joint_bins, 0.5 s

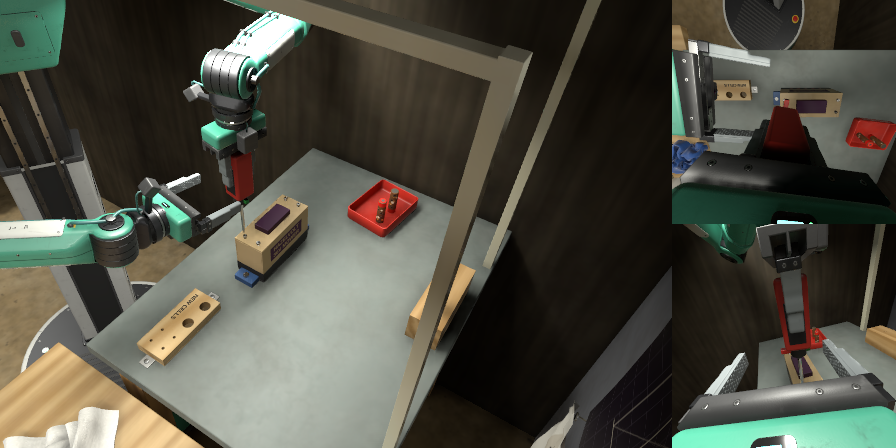R joints 34 0 -82 78 -60 36 -91, 310 318 245, -40 91 -11, 92 40 1, 110. L joints -19 64 -2 138 57 -95 66, 314 368 283, -1 0 -100, -39 92 0, 42. Torso joints 930. Camera 1068 178 903, -63 34 -70, 43 90 6

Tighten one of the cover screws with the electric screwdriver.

128 130 129 129 128 129 128 255 129 128 127 128 128 128 128 74 128
